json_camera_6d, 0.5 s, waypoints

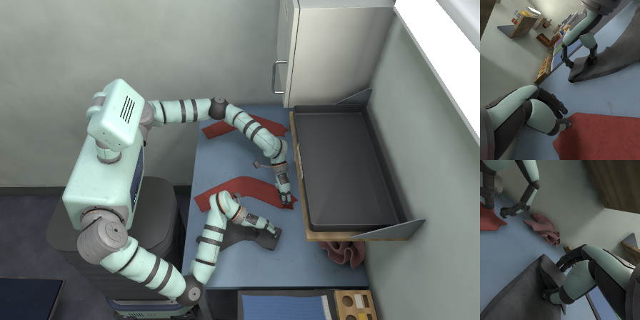R 94 261 1135, 40 70 60, 83 1 -56, 45, tips 12 10 104, 18 68 105, 4 68 105. L 161 150 1212, 8 73 68, -33 -63 71, 9, tips 13 -29 104, 18 -50 105, 3 -50 105. Base. Camera 1072, -2 -63 -77
{"right": {"position": [0.094, 0.261, 1.135], "rotation": [0.397, -0.718, 0.572, 0.828, 0.011, -0.561], "gripper": 0.045, "thumb": [0.012, 0.010, 0.104], "index": [0.018, 0.068, 0.105], "middle": [0.004, 0.068, 0.105]}, "left": {"position": [0.161, 0.150, 1.212], "rotation": [-0.942, 0.277, -0.192, -0.328, -0.626, 0.707], "gripper": 0.009, "thumb": [0.013, -0.029, 0.104], "index": [0.018, -0.050, 0.105], "middle": [0.003, -0.050, 0.105]}, "base": [0.000, 0.000, 0.000]}

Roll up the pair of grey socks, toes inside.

{"right": {"position": [0.091, 0.260, 1.134], "rotation": [0.398, -0.715, 0.575, 0.862, 0.077, -0.500], "gripper": 0.035, "thumb": [0.013, 0.020, 0.103], "index": [0.018, 0.060, 0.105], "middle": [0.004, 0.064, 0.105]}, "left": {"position": [0.161, 0.150, 1.211], "rotation": [-0.942, 0.277, -0.192, -0.328, -0.626, 0.707], "gripper": 0.009, "thumb": [0.013, -0.028, 0.104], "index": [0.018, -0.050, 0.105], "middle": [0.003, -0.050, 0.105]}, "base": [0.000, 0.000, 0.000]}
